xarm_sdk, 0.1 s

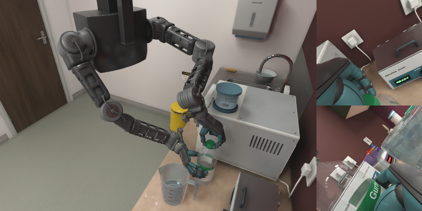R 631 17 105, 90 44 -4, 44 -90 0, 72, tips 15 4 125, 21 93 127, 4 90 125, -12 90 122. L 631 11 240, 0 1 -100, -86 -52 0, 25, tips 16 -28 124, 24 -65 125, 6 -70 125, -10 -40 63. Base. Camera 923 -544 826, -61 56 -56, 67 74 1
right.set_servo_cartesian([631.0, 17.0, 105.2, 178.2, -87.5, 28.0])
right.set_gripper_position(641)
right.move_thumb(14.5, 3.7, 125.2)
right.move_index(21.4, 92.5, 127.4)
right.move_middle(4.3, 89.5, 125.3)
right.move_ring(-12.0, 90.1, 121.5)
left.set_servo_cartesian([631.5, 10.9, 239.5, -179.8, 0.4, -58.8])
left.set_gripper_position(223)
left.move_thumb(16.4, -27.6, 124.0)
left.move_index(23.9, -65.1, 125.0)
left.move_middle(6.0, -70.4, 125.0)
left.move_ring(-9.9, -40.3, 63.3)
base.move(0.0, 0.0, 0.0)

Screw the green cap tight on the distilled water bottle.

right.set_servo_cartesian([630.6, 16.9, 103.4, 179.9, -87.3, 26.3])
right.set_gripper_position(506)
right.move_thumb(11.9, 34.4, 122.2)
right.move_index(21.2, 83.3, 128.6)
right.move_middle(4.4, 77.4, 124.1)
right.move_ring(-12.1, 84.7, 121.6)
left.set_servo_cartesian([630.9, 11.2, 239.5, -180.4, 0.0, -81.5])
left.set_gripper_position(90)
left.move_thumb(18.4, -58.1, 112.0)
left.move_index(21.8, -52.3, 120.7)
left.move_middle(5.8, -55.0, 119.4)
left.move_ring(-9.9, -40.3, 61.5)
